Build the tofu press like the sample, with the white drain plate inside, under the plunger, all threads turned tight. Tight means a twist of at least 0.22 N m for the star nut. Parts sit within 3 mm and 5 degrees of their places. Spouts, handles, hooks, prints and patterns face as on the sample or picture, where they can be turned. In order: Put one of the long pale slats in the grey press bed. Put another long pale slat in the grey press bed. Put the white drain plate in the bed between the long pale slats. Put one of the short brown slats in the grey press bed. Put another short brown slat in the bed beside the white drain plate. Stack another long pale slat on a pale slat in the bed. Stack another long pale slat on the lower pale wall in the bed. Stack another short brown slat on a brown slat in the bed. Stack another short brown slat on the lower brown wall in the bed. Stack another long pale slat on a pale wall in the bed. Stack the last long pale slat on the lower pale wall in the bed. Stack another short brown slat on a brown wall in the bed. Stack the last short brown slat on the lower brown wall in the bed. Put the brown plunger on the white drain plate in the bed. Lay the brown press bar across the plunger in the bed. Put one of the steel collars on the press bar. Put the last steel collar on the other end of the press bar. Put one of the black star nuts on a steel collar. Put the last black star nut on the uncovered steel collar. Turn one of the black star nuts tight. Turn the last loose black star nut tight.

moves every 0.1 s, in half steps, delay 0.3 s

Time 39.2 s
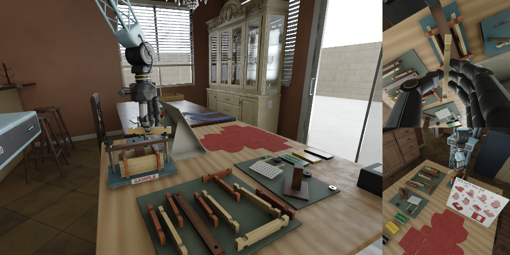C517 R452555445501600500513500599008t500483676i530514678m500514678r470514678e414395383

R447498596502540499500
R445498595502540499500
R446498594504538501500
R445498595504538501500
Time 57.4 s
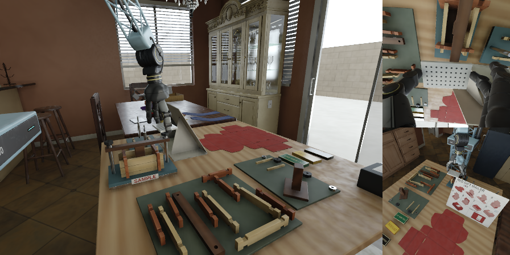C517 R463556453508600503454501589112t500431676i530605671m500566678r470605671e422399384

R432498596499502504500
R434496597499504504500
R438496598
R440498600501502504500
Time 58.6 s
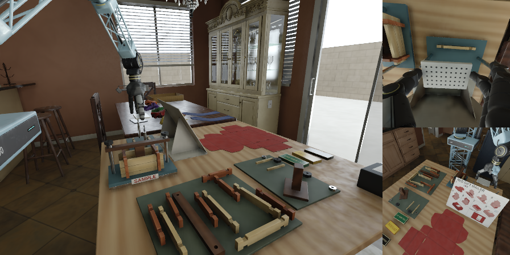C517 R425560513502600499460501592112t500431676i530605671m500566678r470605671e414418423

R499610504502500500500
R503602497
R503582497
R499560496
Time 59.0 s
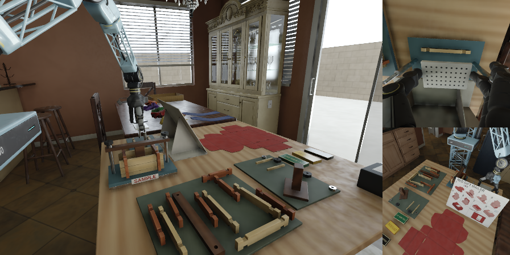C517 R422581518501600499461501592112t500431676i530605671m500566678r470605671e416432435

R500536498
hold
hold
hold
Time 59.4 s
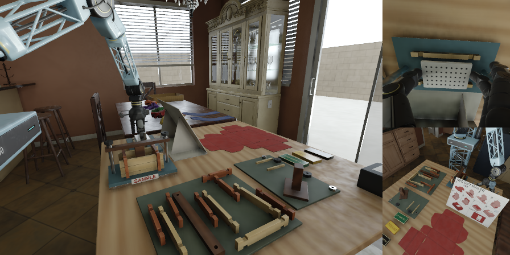C517 R422594518501600499461501592112t500431676i530605671m500566678r470605671e417439439

hold
hold
R500502498500500498500
R501506496501500494500
R499508496502500492500
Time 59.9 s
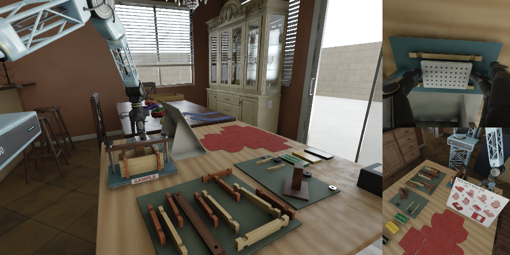C517 R422595518501600499460501592112t500431676i530605671m500566678r470605671e417440440

R497506495503500495500
R499506498503500497500
R502508499500500498500
R500510500
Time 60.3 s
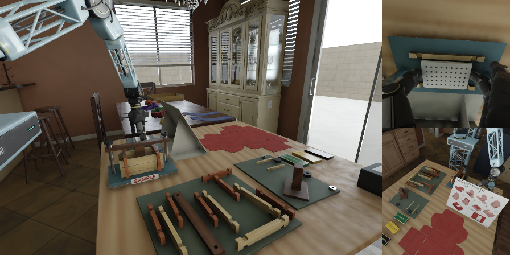C517 R422596517504600501461501592112t500431676i530605671m500566678r470605671e414439441

R500510500
R500510500
R500510500
R500510500
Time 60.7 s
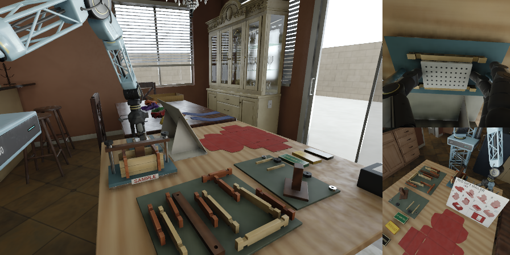C517 R422598517505600501461501592112t500431676i530605671m500566678r470605671e413440442

R500508498
R500498498
hold
hold
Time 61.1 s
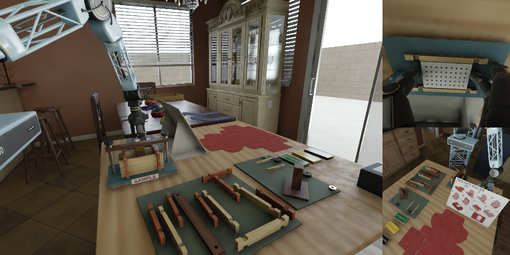C517 R422600517505600502461501592112t500431676i530605671m500566678r470605671e414441442

hold
hold
hold
hold
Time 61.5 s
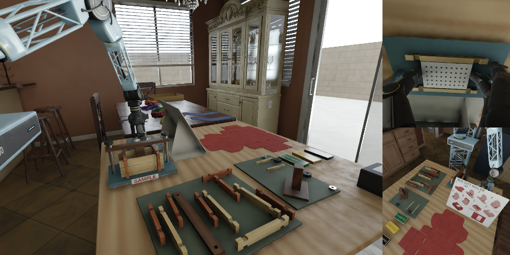C517 R422599517505600501461501592112t500431676i530605671m500566678r470605671e413440442

R500500498
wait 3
Rt500502500m500496501
Rt500501500m500500501
Rt500499500m500501500
Rt500499500
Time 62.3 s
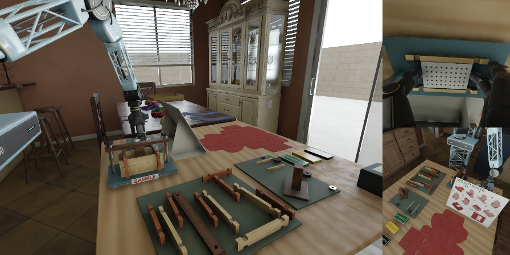C517 R422599517505600501461501592112t500431676i530605671m500566678r470605671e413440442

Rt500498500m500501499
Rt500497500i500505497m500503500r500505497
Rt500495500i500509494m500506500r500510494
Ri500514490r500512493
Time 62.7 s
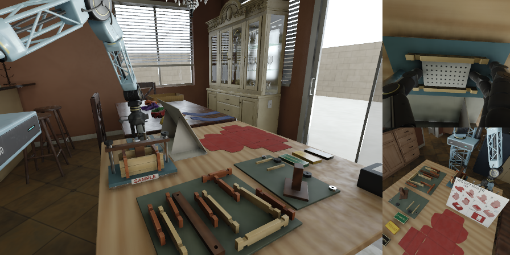C517 R422599517505600501461501592114t500430676i530605671m500567678r470605671e413440442

Ri500513490m500503500r500511492
Ri500511492r500510492
Rr500507494
Ri500504497
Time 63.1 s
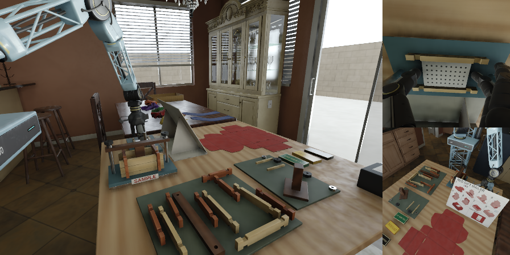C517 R422599517505600501461501592124t500426676i530617663m500573678r470617664e413440442

Rr500503498
Ri500501499
hold
hold
R500480500t500497500i500502498m500503500
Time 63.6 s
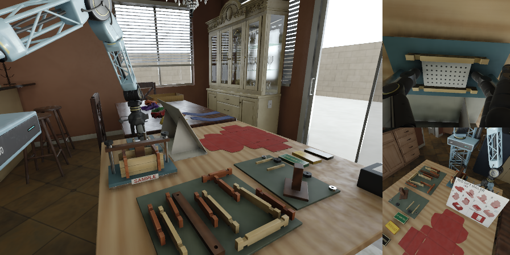C517 R422599517505600501461501592124t500425676i530624657m500573678r470625657e413440442

R500456500t500493500m500506500
R500426500t500490500m500510500
R500408498t500490500m500511500
R500392498t500495501m500509500
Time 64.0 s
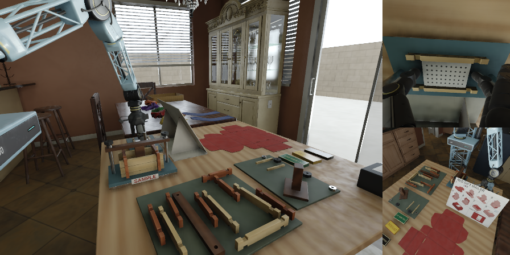C517 R422597517505600501461501592127t500424676i530622659m500574678r470625657e413438441

R502386499t500495500
R506384491
R512392476498500501500
R526418445497500503500t500498500
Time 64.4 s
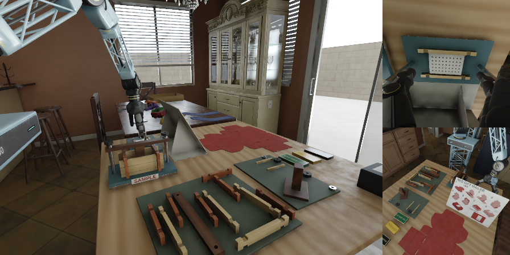C517 R422578517506600502461501592149t500414676i530622659m500586678r470625657e411425432

R539448417497500505500
R544476398497500505500
R542492389497500505500
R535502385496500507500
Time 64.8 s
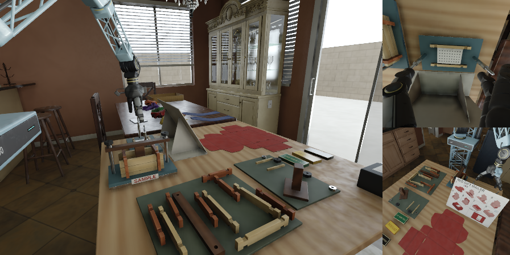C517 R425559512505600501460501592152t500411676i530623659m500587678r470625657e411416422

R531506384496502507500
R529508386497502505500
R527508385497500505500
R529510386497500505500
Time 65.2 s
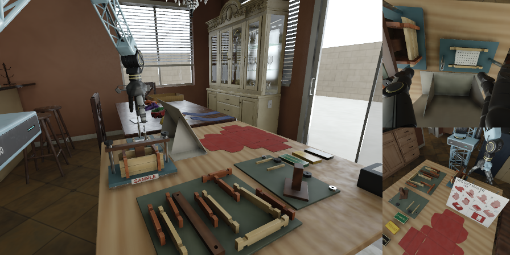C517 R433556490501600500460501592152t500410676i530623659m500587678r470625657e415407407

R531508386497500505500
R535508387497500505500
R540508390497500505500
R548510392497500505500
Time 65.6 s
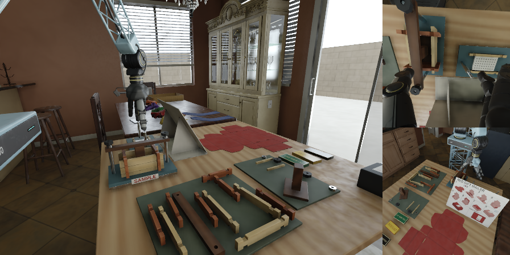C517 R440558464497600498460500592152t500410676i530623659m500587678r470625657e419400391

R555508394497500505500
R561508398497500505500
R568508404497500505500
R574510409495500505500
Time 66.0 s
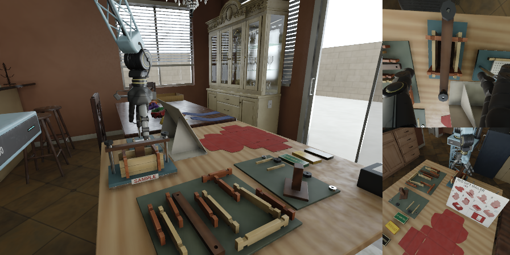C517 R448560442493600497460500592152t500410676i530623659m500587678r470625657e423398379

R580508413495502505500
R585508418497502505500
R588508421497500505500
R587512423497500505500
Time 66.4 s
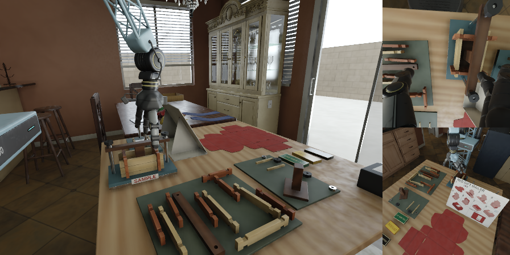C517 R462562422489599495460500592152t500410676i530623659m500587678r470625657e430400369

R587514423497500503500
R587520423497500503500
R585526423497500503500
R581536423497500505500
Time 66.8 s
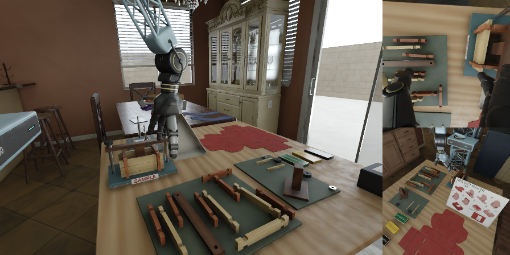C517 R480564406485599493460500592152t500410676i530623659m500587678r470625657e439405360

R575546422
R564562425497500503500
R552574433497500503500
R537582450497500503500
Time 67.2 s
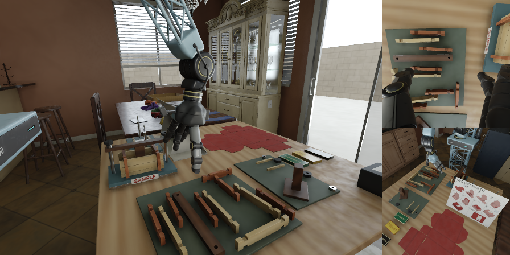C517 R495569392482598492460500592152t500410676i530623659m500587678r470625657e447411354

R525580465498500501500
R513566483
R506548493500500500500
R500524498
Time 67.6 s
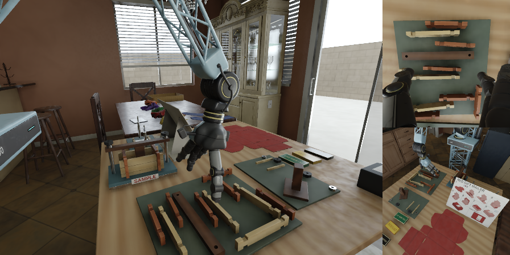C517 R507585377478597491460500592152t500410676i530623659m500587678r470625657e462427349

hold
hold
hold
R499512504
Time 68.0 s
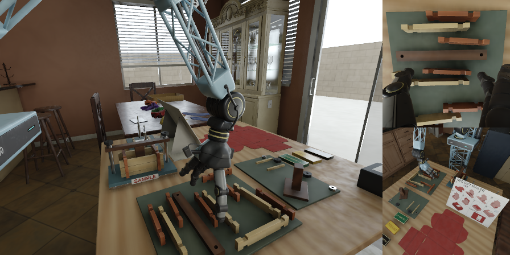C517 R508594376477597490460500592152t500410676i530623659m500587678r470625657e466431349

R500524506
R500532506
R501528504499498498500
R498524501
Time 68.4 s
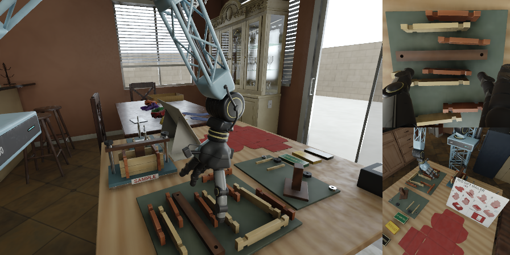C517 R508595376478597490460500592152t500410676i530623659m500587678r470625657e467433350

R498520500500500500500
R500512498
hold
hold
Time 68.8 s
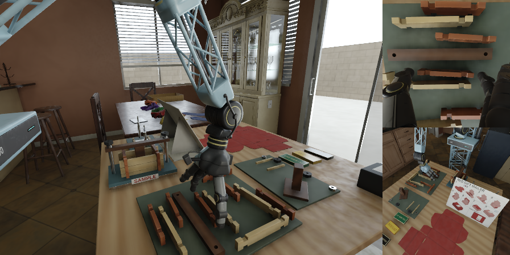C517 R508601377478597490459501591152t500410676i530623659m500587678r470625657e469436351

hold
Rt500502500i500502498m500498500
Rt500505500m500494500
Rt500509500m500491500
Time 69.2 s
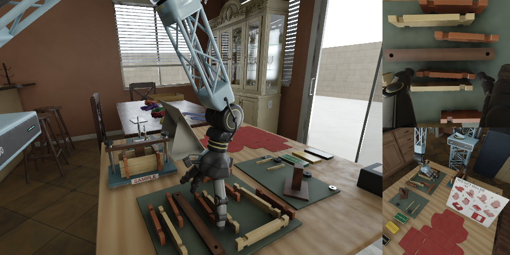C517 R508602377478597490460500592152t500410676i530623659m500587678r470625657e469436351

Rt500510500m500490500
Rt500510500m500490500
Rt500502500m500499500
Rt500499501i500502498m500493502r500499501
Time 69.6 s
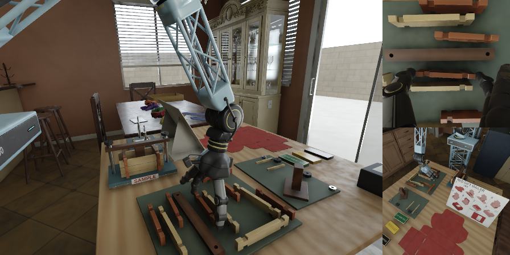C517 R508602377478597490460500592140t500417676i530622660m500580678r470625657e469436351

Rt500502502i500497502m500488503r500494505
Rt500504502i500493506m500487503r500491508
Rt500509502i500492506m500488502r500491507
Ri500494504r500492506
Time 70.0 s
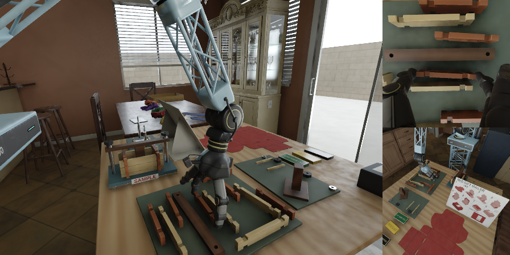C517 R508602377478597490460500592137t500417676i530620661m500577678r470623658e469436351

Ri500495503r500492506
Rt500508502i500493504r500492505
R500498500i500492505r500492505
R500484500i500492505m500488502
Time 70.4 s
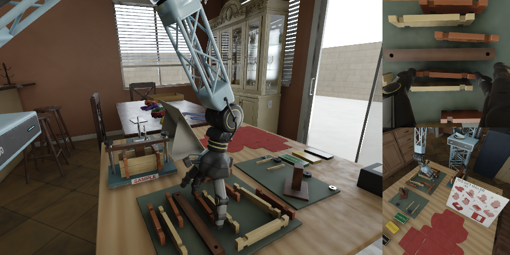C517 R508602377478597490460501592135t500418676i530611668m500576678r470614666e469436351

R496466499i500493504r500493504
R487442503500496500500
R473426508500492500500
R452418517500482500500i500498501r500496502
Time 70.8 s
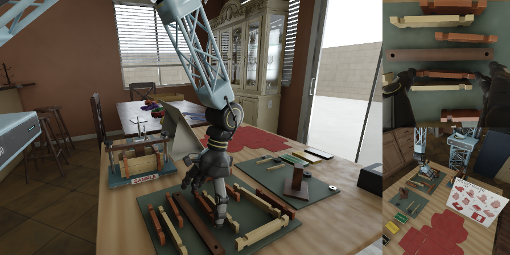C517 R508600377478597490460500592136t500418676i530603673m500576678r470606671e469436351

R432418526500474500500
R418428539500470500500
R413438550500470502500i500498501r500498501
R411452558500468502500
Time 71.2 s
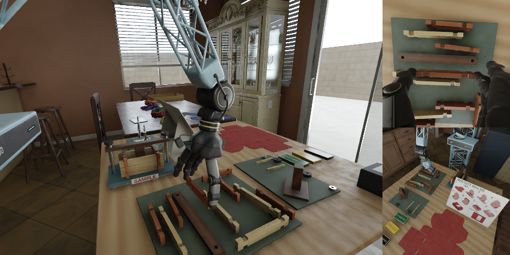C517 R499583380480597488449501586135t500418676i530599675m500576678r470599675e457420351

R410458564500468502500
R410466570498470501500
R415472576500470502500
R419478583500470502500
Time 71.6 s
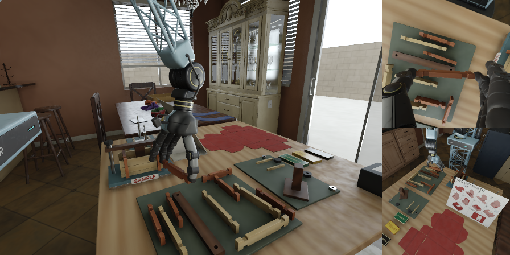C517 R481572391484597484431501573135t500418676i530598676m500576678r470598675e444408357

R423480586500470502500
R426482591500470502500
R433482595500468500500
R440482598502468500500
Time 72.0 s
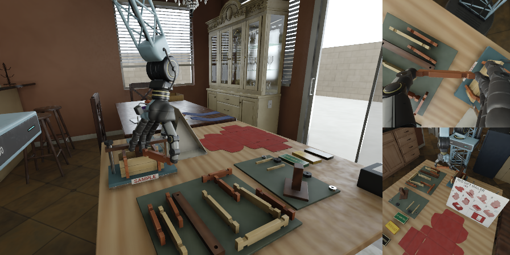C517 R466567405487597480419501559135t500418676i530598676m500576678r470598676e438404364

R444482601502470500500
R449482605500470502500
R452482608500470502500
R456484609500470500500
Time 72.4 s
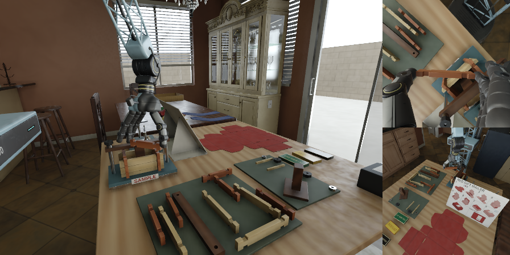C517 R451563427493597478407501536135t500418676i530598676m500576678r470598676e432403377

R461484608502470500500
R464482609502468500500
R468482612500468500500
R470484612500470500500
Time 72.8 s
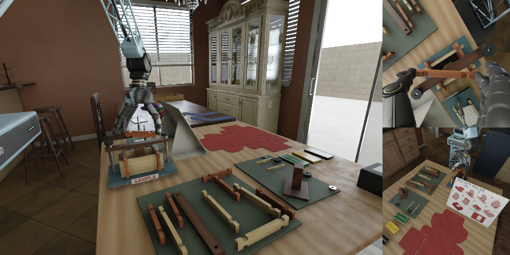C517 R442559449497597476401501515135t500418676i530598676m500576678r470598676e430406388

R472484613502470500500
R474486613502470500500e504538559
R476490613500468498500e502544565
R476502613500468498500
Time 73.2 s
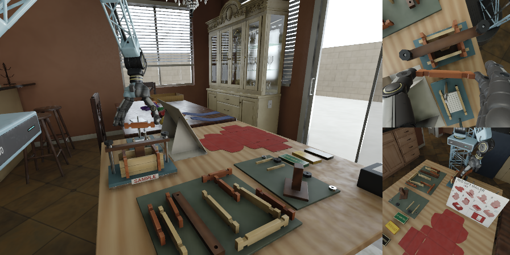C517 R436556472502597476400500493135t500418676i530597676m500576678r470598676e430412401

R479516608502470499500
R482548588502472500500
R489578561502476500500
R494604532502486499500
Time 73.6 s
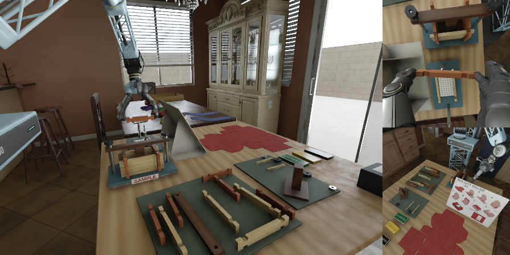C517 R431556495508597477404501471135t500418676i530597676m500576678r470598676e430423415

R500610510502494499500
R500608498
R503596497
R500572498
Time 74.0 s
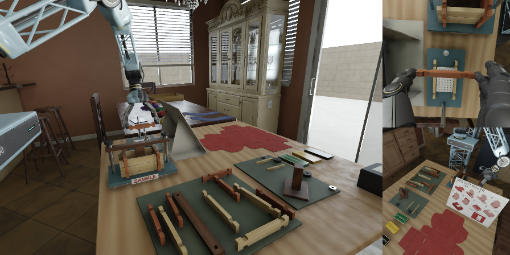C517 R429572503510597478408501461135t500418676i530597676m500576678r470597676e431433425

R500548498
R500522498
R500506498
hold
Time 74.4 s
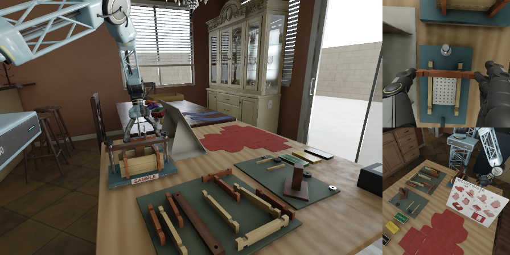C517 R429590503510597478408501461135t500418676i530597676m500576678r470597676e433444432

hold
R500500500498500500500
R500504502491500496500
R499508504481500493500
